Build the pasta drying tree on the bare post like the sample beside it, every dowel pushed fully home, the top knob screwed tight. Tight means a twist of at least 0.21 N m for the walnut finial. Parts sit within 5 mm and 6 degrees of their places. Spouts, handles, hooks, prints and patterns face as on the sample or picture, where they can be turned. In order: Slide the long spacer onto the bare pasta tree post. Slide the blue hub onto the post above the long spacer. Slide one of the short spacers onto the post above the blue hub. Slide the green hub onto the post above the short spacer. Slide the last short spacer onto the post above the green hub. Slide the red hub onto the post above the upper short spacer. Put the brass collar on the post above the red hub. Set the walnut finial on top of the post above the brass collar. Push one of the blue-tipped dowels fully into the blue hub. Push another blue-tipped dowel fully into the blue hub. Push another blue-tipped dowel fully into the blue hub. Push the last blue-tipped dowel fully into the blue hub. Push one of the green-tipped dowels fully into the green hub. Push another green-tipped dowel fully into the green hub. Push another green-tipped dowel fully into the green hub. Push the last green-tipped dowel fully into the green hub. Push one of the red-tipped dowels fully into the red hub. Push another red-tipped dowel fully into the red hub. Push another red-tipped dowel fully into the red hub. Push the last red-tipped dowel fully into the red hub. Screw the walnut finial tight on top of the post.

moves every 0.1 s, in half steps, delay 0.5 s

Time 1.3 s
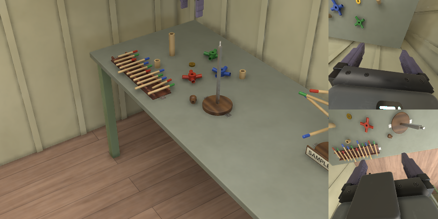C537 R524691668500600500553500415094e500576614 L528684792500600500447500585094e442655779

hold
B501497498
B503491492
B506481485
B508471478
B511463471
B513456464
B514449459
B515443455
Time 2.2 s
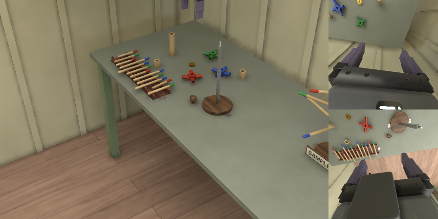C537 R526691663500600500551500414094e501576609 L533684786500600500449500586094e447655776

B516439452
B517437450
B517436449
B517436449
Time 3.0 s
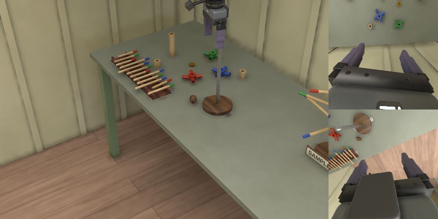C537 R542691595500600500527500404094e504576550 L580684713500600500473500596094e494655725

B512458466
B510465472
B508473479
B505482486
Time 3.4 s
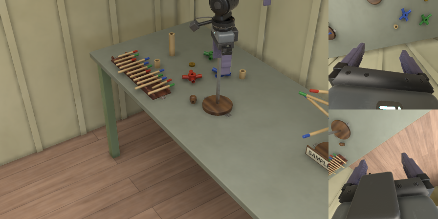C537 R543691555500600500513500401094e498576516 L598684666500600500487500599094e515655691

B502492493
hold
hold
hold
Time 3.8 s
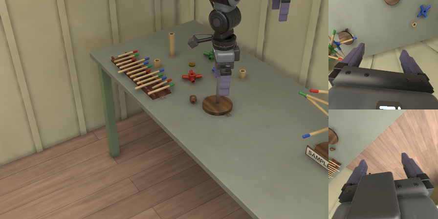C537 R540691531500600500504500400094e493576496 L606684636500600500496500600094e525655669

hold
hold
hold
R496504510508502503500 L493504510506506497460
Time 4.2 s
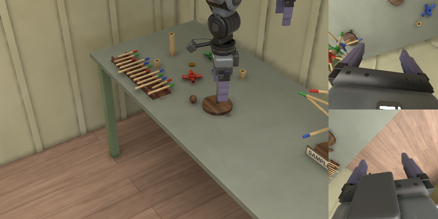C537 R539691528500600500503500400094e492576494 L606684633500600500497500600094e526655666

R491512522518506507500 L487510524513514493460
R484520544537512512500 L475522546523526486460e473548535
R481524561551516515500 L467528563533538479500e455566552
R478520569558518516500 L456536579537546472500e441576577
R483512569562518515500 L453538587537552467469
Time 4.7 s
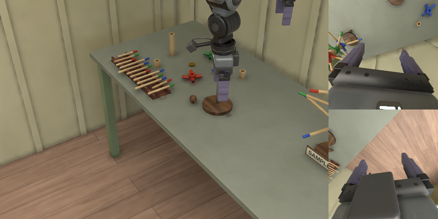C537 R539691528500600501502501400094e491577494 L606684633500600501498499600094e525656667

R486504561559518512500 L451540590534554467500
R489498549554516509500 L451540587529554466500
R497492537542512506500 L455534574522550471500
R500492525531508506500 L462528565517544478500
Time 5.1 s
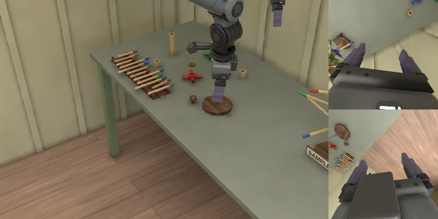C537 R536695539492595531491531405094e485589488 L600689644516597519520478596076e516670679

R500492517525508503500e480544497 L468526556513540482500
R500494511518506502500e470552498 L474520545510532487500
R498496510513504502500 L477516536507524493500
R500496503510504502500 L484514527506522494500
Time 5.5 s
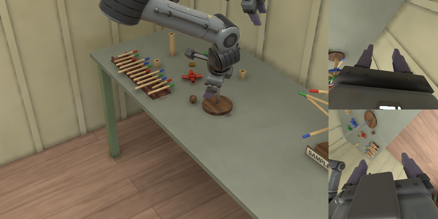C537 R533696551491572569476566428094e477605485 L589698663550582527545448573052e500679712

R501496504510504502500 L485514525506522494500e521406582
R498496507510504502500 L483514531506522494500e523396575
R500494506511504500500 L480518534507524496500e519394565
R499496504514504503500 L471524545511532497500e493406559
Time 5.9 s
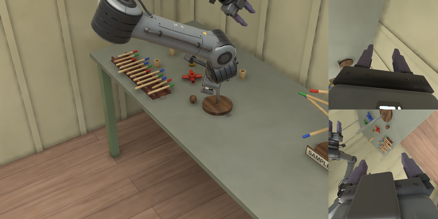C537 R533694555493558581471576442094e472613485 L581703675566572519556435552052e497667740

R500494506514504503500 L464530552516540499500e469426555
R498492507517506503500 L461530555520544500500
R498490507521508502500 L455532563528552503500
R500490506524510499500 L449540574538562505500
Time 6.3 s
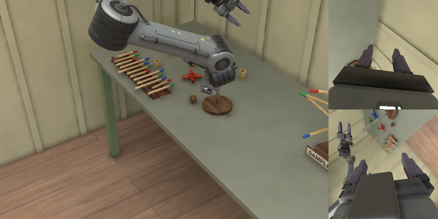C537 R533693556495552585468580449094e469617485 L577706681572568510560430539052e503644756

R500490506525510498500 L447542577541566505500
R500488503526510495500 L444542574542566503500
R501490501520508492500 L444542571540566501500
R500494503514506495500 L441542571538566499500
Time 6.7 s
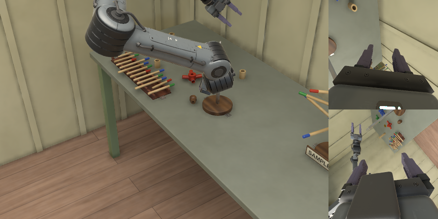C537 R533692557498540591465585461094e467621486 L569712692573568496568427509052e493631767

L438540571537566495500
R500500500501502499500 L440540570534564492500
L440540567531564489500
R500500500 L440538567528564486500
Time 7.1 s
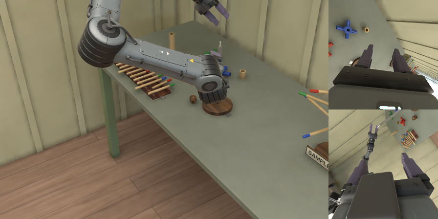C537 R533689558506521598466592482094e461629487 L556722711565574482557437447052e478622774

L440538567526562483500
L438538566523560481500
L440536564520560478500
L438536563517560478500
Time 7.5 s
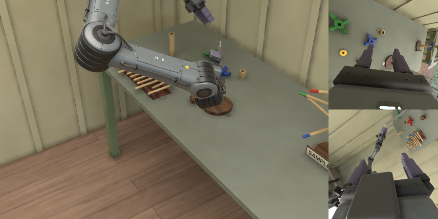C537 R533689558508518598467593486094e459631488 L544730725559576473524452416052e469616776

L437536561513558476500
L437536561510556476500
L438536560507556476500
L440536559502556476500
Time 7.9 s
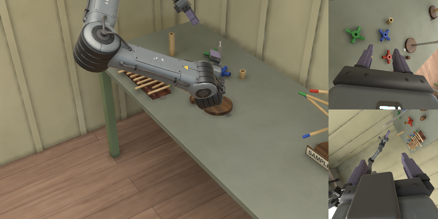C537 R533689558508518598467593486094e459631488 L530739740553575461476469408052e466616777

L444532552499548479500
L454526542497540483500
L463520533496532487500
L473514524496522490500
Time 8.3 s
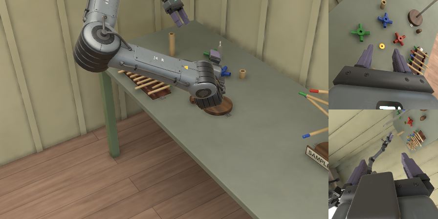C537 R533689559508518598467593486094e459631488 L516747754546571446434486426052e469624775

L479510518499512496500
L489504511
L500500506
hold
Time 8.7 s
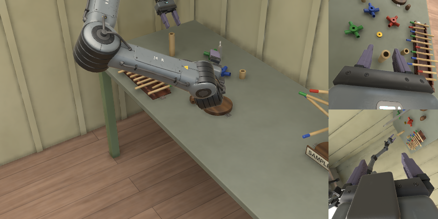C537 R533689559508518598467593486094e459631488 L504753764533564430411497455052e469644768

hold
R500504500 L500504500
R500514500e500516500 L500514500e499516499
R500530500e500532500 L500530500e500532500
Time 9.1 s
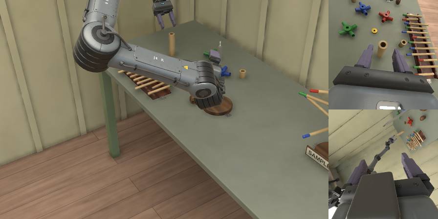C537 R533689559508518598467593486094e459631488 L501755767530562427407500462052e466650765

R500544500e501542501 L500544500e497546497
R500548500e506542500 L500550500e497554491
R500546500e503540500 L500546500e497548494
R501540499e500540500 L500540500e499540499
